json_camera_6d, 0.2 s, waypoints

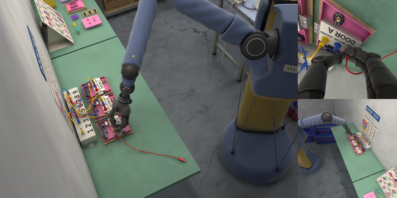R -181 151 1577, -27 80 53, 77 51 -38, 0, tips 0 -10 172, 15 1 170, -15 15 176. Base. Camera 1375, -8 -62 -78
{"arm": {"position": [-0.181, 0.151, 1.577], "rotation": [0.577, -0.302, 0.759, 0.769, 0.513, -0.381], "gripper": 0.000, "thumb": [0.000, -0.010, 0.172], "index": [0.015, 0.001, 0.170], "middle": [-0.015, 0.015, 0.176]}, "base": [0.000, 0.000, 0.000]}

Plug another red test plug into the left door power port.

{"arm": {"position": [-0.181, 0.156, 1.583], "rotation": [0.579, -0.305, 0.756, 0.769, 0.511, -0.384], "gripper": 0.000, "thumb": [0.000, 0.002, 0.166], "index": [0.015, -0.004, 0.167], "middle": [-0.015, -0.004, 0.168]}, "base": [0.000, 0.000, 0.000]}
